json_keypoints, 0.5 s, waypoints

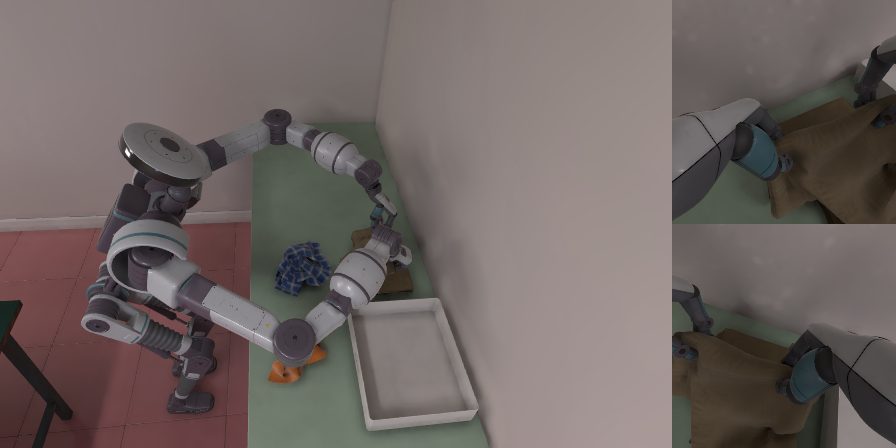R 861 -69 138, -26 33 -91, 96 0 -28, 4, tips 22 47 152, 30 72 154, 6 71 153. L 860 113 138, -28 -23 -93, -96 0 29, 3, tips 23 -47 152, 29 -71 154, 6 -70 154. Base. Camera 451 -1121 1371, 14 71 -69, 99 -13 6
{"right": {"points": [892.5, -108.1, 247.1, 849.6, -68.7, 141.6, 872.4, -68.8, 134.9], "thumb": [22.5, 47.1, 152.1], "index": [29.6, 71.7, 153.7], "middle": [5.6, 70.8, 153.5]}, "left": {"points": [893.5, 140.8, 249.3, 848.6, 112.8, 141.0, 870.4, 112.7, 134.3], "thumb": [22.5, -47.0, 152.1], "index": [29.3, -70.7, 154.3], "middle": [5.7, -69.6, 153.6]}, "base": [0.0, 0.0, 0.000]}

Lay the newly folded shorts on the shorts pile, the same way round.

{"right": {"points": [919.7, -108.0, 232.5, 879.2, -68.5, 126.3, 898.4, -68.6, 120.8], "thumb": [23.7, 67.4, 144.1], "index": [29.5, 59.1, 148.8], "middle": [6.1, 65.8, 150.9]}, "left": {"points": [920.5, 140.8, 234.2, 877.9, 112.9, 125.1, 897.1, 112.8, 119.4], "thumb": [24.1, -68.3, 143.9], "index": [29.0, -54.9, 148.2], "middle": [6.3, -64.1, 151.2]}, "base": [0.1, 0.0, 0.000]}
